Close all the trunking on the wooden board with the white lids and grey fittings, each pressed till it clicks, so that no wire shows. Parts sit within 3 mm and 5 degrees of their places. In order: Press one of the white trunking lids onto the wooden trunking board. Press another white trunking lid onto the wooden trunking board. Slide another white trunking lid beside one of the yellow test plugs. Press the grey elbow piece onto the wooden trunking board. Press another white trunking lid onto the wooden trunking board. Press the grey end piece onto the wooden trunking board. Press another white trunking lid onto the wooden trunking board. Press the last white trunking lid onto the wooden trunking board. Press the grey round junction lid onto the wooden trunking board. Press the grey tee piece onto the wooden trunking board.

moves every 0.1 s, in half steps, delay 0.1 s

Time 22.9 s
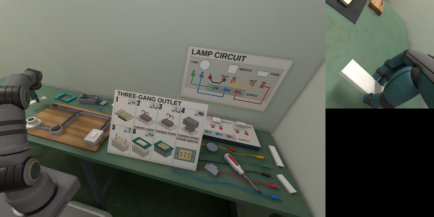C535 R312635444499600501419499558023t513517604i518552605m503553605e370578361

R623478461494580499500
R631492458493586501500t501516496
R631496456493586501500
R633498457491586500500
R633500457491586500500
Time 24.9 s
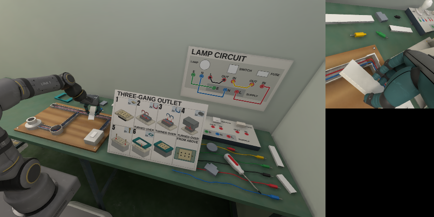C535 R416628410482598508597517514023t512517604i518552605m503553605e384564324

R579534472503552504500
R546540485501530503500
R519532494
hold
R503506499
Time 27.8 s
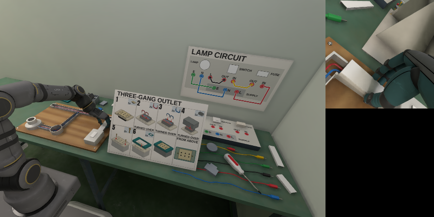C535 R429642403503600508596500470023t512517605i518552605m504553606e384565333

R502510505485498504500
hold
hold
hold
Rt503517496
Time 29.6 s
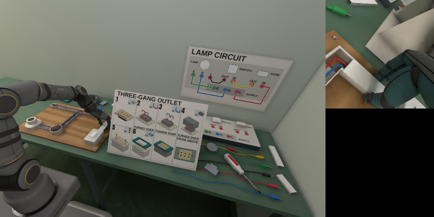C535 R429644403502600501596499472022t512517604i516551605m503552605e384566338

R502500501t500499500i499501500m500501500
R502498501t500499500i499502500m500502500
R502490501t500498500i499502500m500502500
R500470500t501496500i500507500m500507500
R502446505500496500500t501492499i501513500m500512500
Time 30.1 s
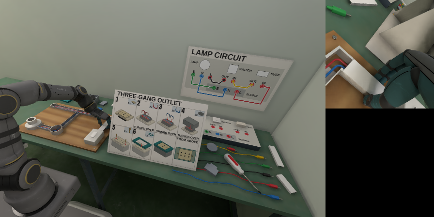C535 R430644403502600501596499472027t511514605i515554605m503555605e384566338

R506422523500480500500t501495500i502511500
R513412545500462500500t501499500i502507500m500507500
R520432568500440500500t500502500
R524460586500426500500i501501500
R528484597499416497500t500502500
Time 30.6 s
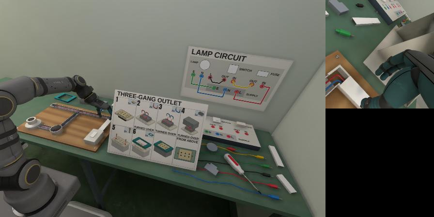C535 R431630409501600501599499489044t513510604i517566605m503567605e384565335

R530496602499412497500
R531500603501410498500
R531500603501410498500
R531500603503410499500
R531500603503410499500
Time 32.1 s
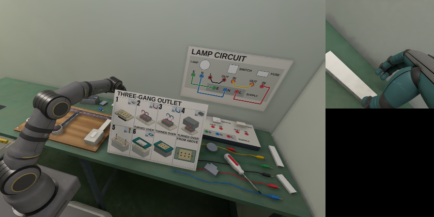C535 R444639457500600502524498597043t513512604i518567605m503567605e406582360

hold
hold
R500512500i500499500m500499500
R501524498t500507500i500495500m500498500
R500536500t500502500i500498500
R500538500t500505500i500497500m500498500
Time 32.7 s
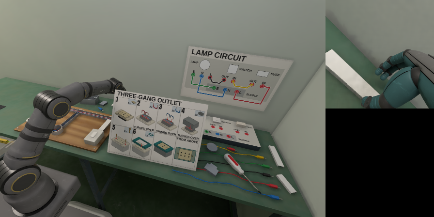C535 R444641457500600502524498597041t513513604i518566605m503566605e406582361

R500534500t501514497i500491498m500494499
R501524498t500502500i500498500m500499500
R501514498t500497500i500502500m500499500
hold
Rt500496501
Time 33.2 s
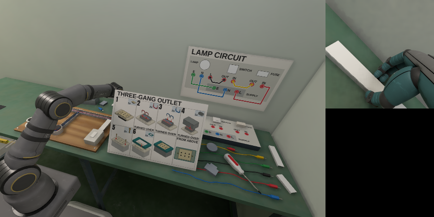C535 R444647456500600502524498597030t513519604i518561605m503563605e407583361

hold
hold
R501500503t500505500i500496500m500496500
R501500503498500499500t500506500
Ri500496501m500496501
Rt500505500i500496501m500496501
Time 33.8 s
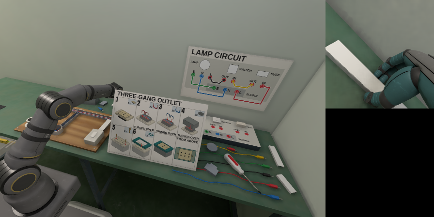C535 R444648457500600501524498597028t513520605i518560605m503560605e407583361

Rt500505500i500495500m500495500
R502496501t500500499i500493500m500500499
R500474500t500506499i500496499m500498499
R498444499t501512497i500493498m500496499
R482406487496500498500t502518495i500491497m500494498
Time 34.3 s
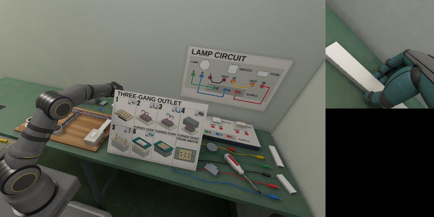C535 R444646457501600501524499597024t513520605i518557606m503558605e406583362

R461390471490500497500
R425406445487500496500i499490497m500494498
R396442421482502496500
R377474403478502496500
R369494396476502495500
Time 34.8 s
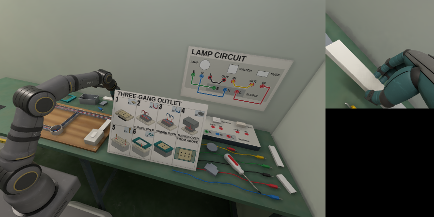C535 R432629447503600494525505597022t513522604i517557606m503557605e398574354

R373512401475500496500
R384530411478500496500
R419546437483500498500
R455554464487500498500
R483544485
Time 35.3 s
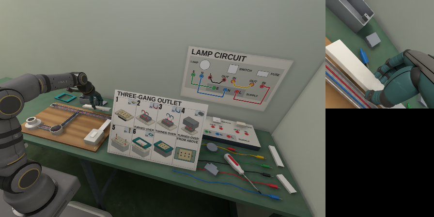C535 R409633429506598480526518595022t513522604i517557606m503557605e386566339

hold
hold
hold
Rt500516496m501494498
hold
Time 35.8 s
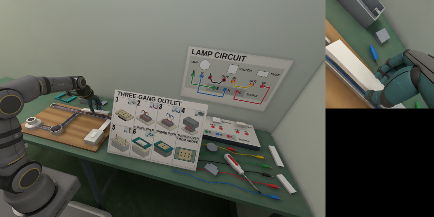C535 R408637428506597478526520595022t513522604i517557606m503557605e386566339

R502498501500498500500
R503498499502496501500
R503502499502494501500
R501510498
R498514499502494501500
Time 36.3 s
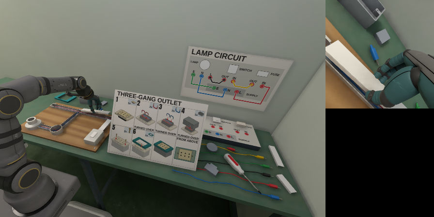C535 R408638428507597478523519595023t512522605i517557605m504557605e386566338

R499510497504488500500
R498506495512486499500
R497504492522490496500
R494506490531498496500
R492508489532504498500
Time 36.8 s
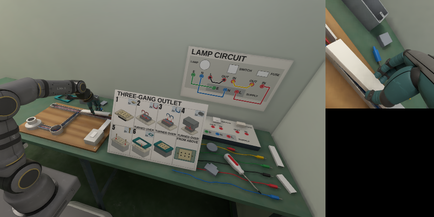C535 R408640427509599487517512598023t513522605i517557605m504557605e386566336

R494512490527506504500
R498516495517506511500
R504516497511504514500
R504514500504504513500
R504510500504502511500
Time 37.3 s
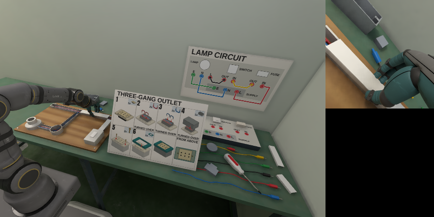C535 R407642426504600502521497598023t513522605i517557605m504557605e384564330

hold
hold
R502502501500500500500
hold
hold
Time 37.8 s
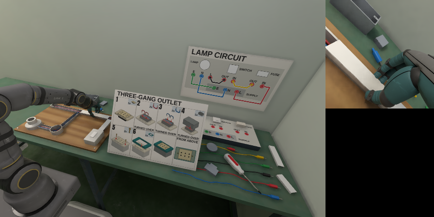C535 R407643426501600503522497598023t513522605i517557605m504557605e384565330

hold
R502508501t501519494i500488497m500493498
R502514501t502526490i500483494m500490496
R502518501t503527489
R502520501t503527489i499483494
R502522501m500491497
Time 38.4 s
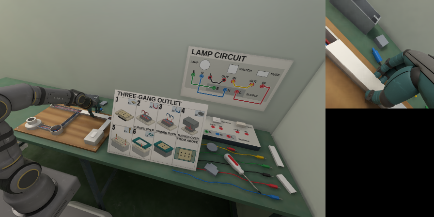C535 R407643426501600503522497598022t513522604i518556605m503556605e385565330

R500522500
hold
R502520501
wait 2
R502514501t502521493i500487496m500494498
R502508501499500502500t500507499i500496499m500498500
R502504501t500499500i500501500m500501500
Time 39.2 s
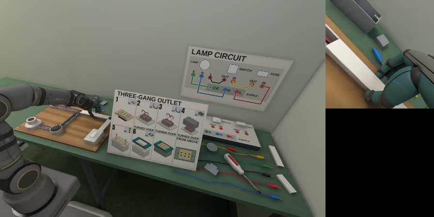C535 R407644426501600504521496598022t513521604i517556605m503556604e385565331

R502502501500500500500t500499500i500502500m500502500
R500498500t500499500i500502500m500502500
R500490500t500499500i500502500m500502500
R500472500t500495500i500505500m500505500
R502452501t500494500i500506500m500507501
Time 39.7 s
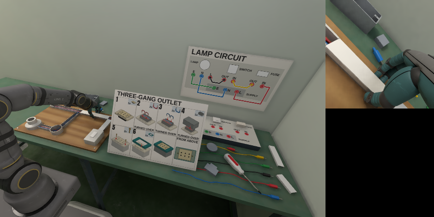C535 R407644426501600504521496598027t513519604i517558605m503558604e384565330

R502424501t500495500m500505501
R502408501t500498500i500503500
R502424501
hold
Rm501501500
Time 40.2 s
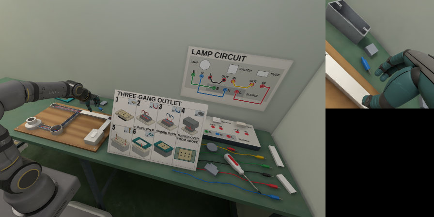C535 R407630426501600504521496598038t513513604i517565605m503564605e383564326

hold
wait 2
Rt500499500i500502500m500499500
Rt500494501i499508501m500491496
Rt500486501i498516501m500478483
Rt500480500i496518500m501474466
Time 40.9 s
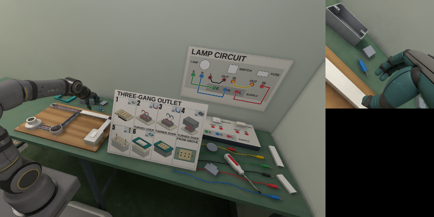C535 R407628426501600504521496598041t513512605i517567605m504563605e383564325

Rt500482498i496516498m501483467
Rm501492478
Rm501498489
hold
Rm500500496
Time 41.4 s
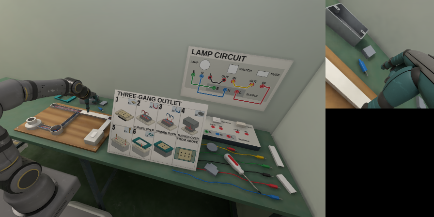C535 R407628426501600504521496598059t512490603i513587604m505536566e383564325

R513502502499502497500t500509501i500495501
R538504504497504492500t500511501i500489501
R572510507493506483500t500513501i500488501
R608514512490510475500t500512500i500492499
R633516515487512467500t500512500i500493499
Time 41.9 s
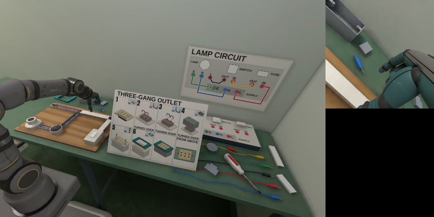C535 R412629427505600502523497597044t513500605i513576606m505536562e384564327

R646514517487512464500t500502500i500501500
R652514518485512463500t501510500i501491500m500500499
R653516516486514462500t500503500i500496500m501500500
R653520516486514462500t500502500i500497500m500500501
R653524516486514462500t500502499i500496499m500500501
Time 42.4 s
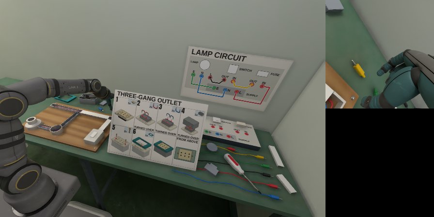C535 R441632430528596491531500595027t513513605i513567606m505536562e390567340

R650530517486512462500t500499500i500499500
R646534517487512464500
R631536514487510467500
R608532512489508472500
R576524509493506479500
